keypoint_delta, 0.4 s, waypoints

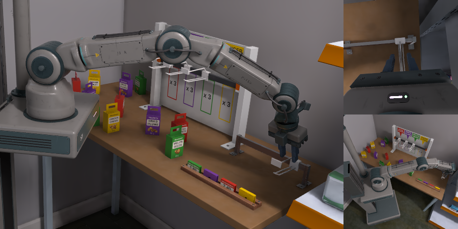R 420 603 1273, 27 93 26, 69 0 -72, 33. Base. Camera 707, 3 36 93, 100 -8 0

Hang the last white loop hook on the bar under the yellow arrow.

R516557515502501499502500498 B500500500
